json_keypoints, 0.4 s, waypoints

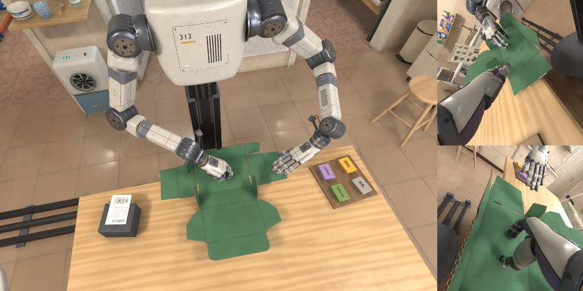R 309 -3 817, 0 0 -100, 33 94 0, 54, tips 15 14 124, 24 85 125, 6 81 125, -10 40 65, -21 39 58. L 361 318 853, 21 -1 -98, -4 100 -2, 30, tips 55 -104 74, 27 -144 97, 5 -153 102, -18 -145 97, -39 -123 85. Base. Camera 804 -64 1762, -56 8 -82, 19 98 -4
{"right": {"points": [309.2, -2.5, 937.0, 296.8, -37.9, 817.1, 321.4, 31.8, 816.8], "thumb": [15.1, 14.1, 124.2], "index": [23.7, 85.4, 125.0], "middle": [6.3, 80.7, 124.6], "ring": [-9.7, 40.3, 65.1], "little": [-20.9, 39.1, 58.2]}, "left": {"points": [335.6, 319.6, 970.2, 359.7, 342.8, 852.3, 361.9, 293.1, 853.5], "thumb": [55.2, -103.8, 74.3], "index": [27.3, -144.0, 96.5], "middle": [4.6, -153.0, 101.6], "ring": [-17.8, -145.2, 97.4], "little": [-39.5, -122.5, 84.9]}, "base": [0.0, 0.0, 0.000]}

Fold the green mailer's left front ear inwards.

{"right": {"points": [308.2, -6.1, 926.4, 294.8, -43.3, 806.8, 320.0, 28.9, 806.0], "thumb": [15.2, 11.6, 124.1], "index": [23.6, 83.0, 125.2], "middle": [6.3, 82.9, 125.4], "ring": [-9.8, 40.4, 65.3], "little": [-21.4, 39.3, 57.4]}, "left": {"points": [320.3, 314.9, 981.8, 286.8, 334.8, 865.5, 306.4, 288.8, 862.8], "thumb": [55.1, -103.5, 74.9], "index": [26.8, -143.6, 96.8], "middle": [4.2, -153.3, 102.0]}}
